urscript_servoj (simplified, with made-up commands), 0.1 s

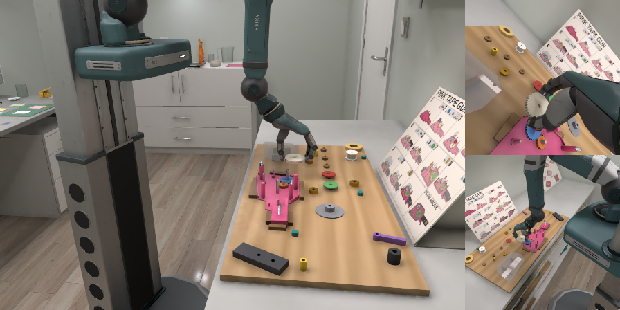R joints -20 61 122 -41 0, 476 166 85, 0 0 -100, 94 33 0, 52, tips 15 13 124, 24 80 125, 7 80 125. Torso joints 836. Base. Camera 771 -843 493, -41 84 -36, 90 43 -3
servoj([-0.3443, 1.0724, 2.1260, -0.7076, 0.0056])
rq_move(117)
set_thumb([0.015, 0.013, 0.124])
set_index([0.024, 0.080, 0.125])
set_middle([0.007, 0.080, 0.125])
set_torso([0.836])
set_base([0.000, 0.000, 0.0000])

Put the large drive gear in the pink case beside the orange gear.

servoj([-0.2244, 1.0531, 2.1990, -0.7559, 0.0041])
rq_move(156)
set_thumb([0.016, 0.026, 0.123])
set_index([0.023, 0.073, 0.125])
set_middle([0.007, 0.073, 0.124])
set_base([0.000, 0.000, -0.0002])
